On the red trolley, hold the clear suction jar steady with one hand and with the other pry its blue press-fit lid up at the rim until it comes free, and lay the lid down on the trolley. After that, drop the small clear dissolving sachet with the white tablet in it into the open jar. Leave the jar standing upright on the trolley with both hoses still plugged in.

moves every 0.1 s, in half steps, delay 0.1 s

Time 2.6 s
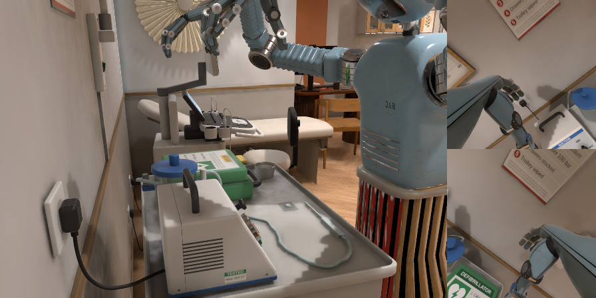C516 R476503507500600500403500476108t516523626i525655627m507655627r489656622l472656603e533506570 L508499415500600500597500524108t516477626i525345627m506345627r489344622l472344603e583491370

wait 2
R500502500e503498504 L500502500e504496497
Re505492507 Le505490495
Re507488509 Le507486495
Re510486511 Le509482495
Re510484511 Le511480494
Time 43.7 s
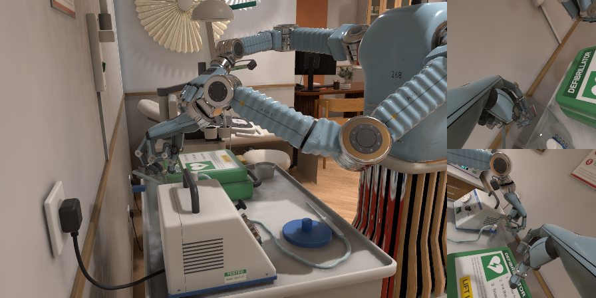C516 R482549506500600499441499420060t516551628i525627627m506628627r489628623l473630606e555494590 L460569452501600500596500472017t516427627i526394628m507393627r491437562l479439554e562547415

hold
hold
Lt500498499i500502499m500502499
Lt499500500i500501500m500501500l500499500
Lt500502500i500498500m500498500l500499500
Lt500504500i500495500m500495500l500501500
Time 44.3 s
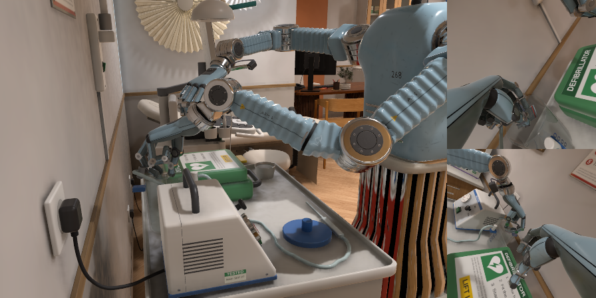C516 R482549506500600499441499420060t516551628i525627627m506628627r489628623l473630606e555494590 L460570452500600500596500472018t516428627i526393628m507393627r491436562l479438554e562548415

Lt501508501i500489500m500489500r500500502l500501502
Lt501511500i500487500m500487500l501502504
Lt500510501i499491500m500492500r500500503l501501504
Lt500505501i499497500m500498500r500500503l502501504
Lt500501499l501500503
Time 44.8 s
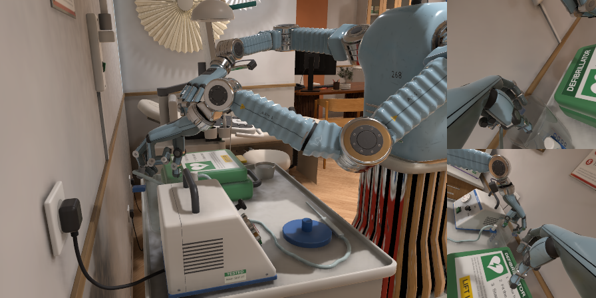C516 R482549506500600499441499420060t516551628i525627627m506628627r489628623l473630606e555494590 L460570452500600500596500472045t516441630i526380628m507380627r491437565l479440558e562548415

Lt500499498r499500503
Lr499500503l501500502
Lt500501499l501499502
Lr500500503
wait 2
Lr500500501
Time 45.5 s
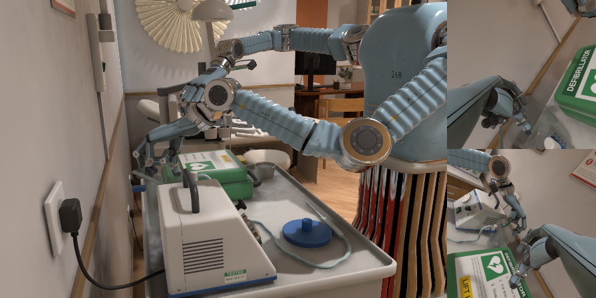C516 R482549506500600499441499420060t516551628i525627627m506628627r489628623l473630606e555494590 L460570452500600500596500472044t516441627i525380628m507380627r490436570l479439562e562548415

L502490500
L502474500
L500452498
L499436496
L496432484500506500500t500490500i500512500m500512500
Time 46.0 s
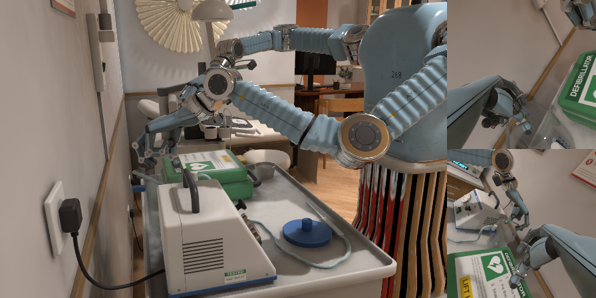C516 R482549506500600499441499420060t516551628i525627627m506628627r489628623l473630606e555494590 L460563452500600500596500472044t516441627i525380628m507380627r491436571l479439563e561546415

L489438465500514500500t500488500
L483452450500520500500t500489499i500512500m500512500
L482470442500522500500t500492499
L485484450500518500500i500505500m500505500
L489490463500514500500
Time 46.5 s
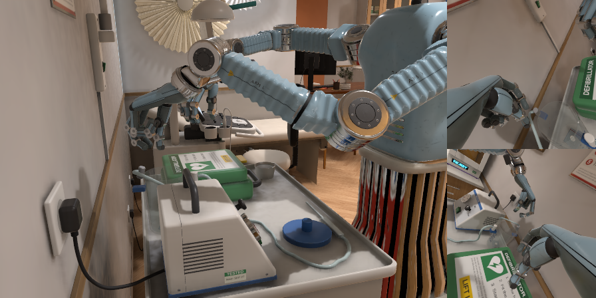C516 R482549506500600499441499420060t516551628i525627627m506628627r489628623l473630606e555494590 L456550440501600500591499458017t516428627i525394628m507394628r491436571l479439563e556534409

L493494477500508502500
L499498490
Lt500500499
hold
hold
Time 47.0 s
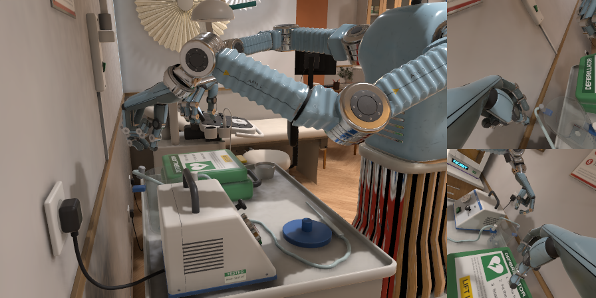C516 R482549506500600499441499420060t516551628i525627627m506628627r489628623l473630606e555494590 L455549436500600500588500453012t516425626i525397628m507397627r491436571l479439563e555531407

Rt500499500i500501500
Rt500493501i500508501m500504500r500492499l500499501 Lt500500501
Rt500487501i500514501m500513501r499475496l500484502
Rt500480500i501524500m500518499r500445472l505448490
Rt500480498m500522499r501446457l507436468
Rt500485498i501513499r502464457l505451457
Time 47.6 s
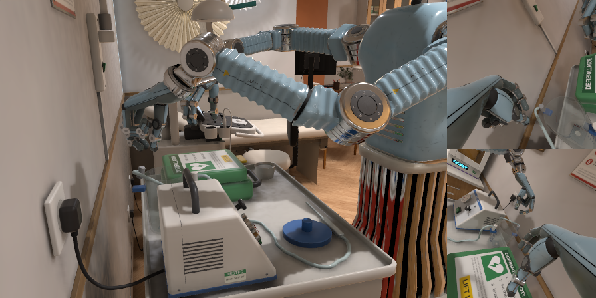C516 R482549506500600499441499420093t516535629i525647628m506643627r488585607l476595604e555494590 L455549436500600500588500453012t516425627i525397628m507397627r491436571l479439563e555531407

Rt500491498m500509500r501488476l503480468
Rt500494499r501497492l501495485
Rr501500497l501499495
Rt500499499r500500498
Rt500500499
Rt500501500l501500499
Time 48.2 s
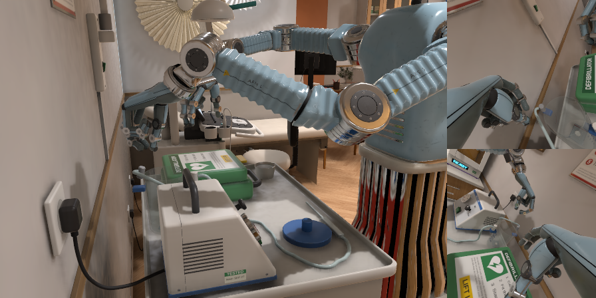C516 R482549506500600499441499420108t516522626i526655628m506655627r490563572l479560563e555494590 L455549436500600500588500453012t516425627i525397628m507397627r491436571l479439563e555531407

hold
R497502492t500506501i500489500m500489500
R492506475t500509502i500488500m500488500
R486510456502500500500t500511500i500489500m500488500
R479512436t500509499i500489499m500488500e452516462
R475514423t500512500i500489500m500488500e445520451
